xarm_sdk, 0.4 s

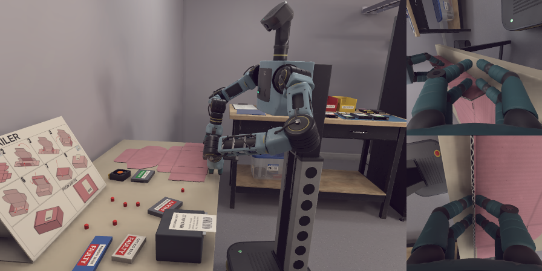R 339 -53 50, 11 -2 -99, 98 -16 11, 0, tips 18 -6 130, 19 7 130, -19 7 130, -19 -6 130. L 335 149 39, -20 -76 -61, 15 60 -79, 5, tips 19 11 131, 19 -10 131, -19 -11 131, -19 10 131. Base. Camera 497 1248 464, -9 -96 -25, -100 8 3
right.set_servo_cartesian([338.5, -53.5, 49.5, 173.6, 0.1, 80.7])
right.set_gripper_position(0)
right.move_thumb(18.2, -5.7, 130.1)
right.move_index(18.6, 6.8, 130.4)
right.move_middle(-18.6, 7.0, 130.1)
right.move_ring(-18.6, -5.5, 130.5)
left.set_servo_cartesian([335.1, 149.4, 39.1, -127.9, 0.0, 165.6])
left.set_gripper_position(38)
left.move_thumb(18.6, 10.9, 131.2)
left.move_index(18.6, -10.4, 130.7)
left.move_middle(-18.6, -10.6, 130.9)
left.move_ring(-18.6, 10.3, 130.9)
base.move(0.0, 0.0, 0.0)

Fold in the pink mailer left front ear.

right.set_servo_cartesian([343.5, -54.0, 44.1, 178.1, 0.2, 80.7])
right.set_gripper_position(1)
right.move_thumb(18.2, 15.2, 118.1)
right.move_index(18.6, -24.8, 109.0)
right.move_middle(-18.6, -22.6, 109.4)
right.move_ring(-18.6, 25.9, 108.1)
left.set_servo_cartesian([377.7, 135.0, 37.0, -127.9, 0.0, 165.6])
left.set_gripper_position(40)
left.move_thumb(18.6, 10.8, 131.2)
left.move_index(18.6, -10.6, 130.8)
left.move_middle(-18.6, -11.3, 131.0)
left.move_ring(-18.6, 10.5, 131.0)
base.move(0.0, 0.1, 0.0)
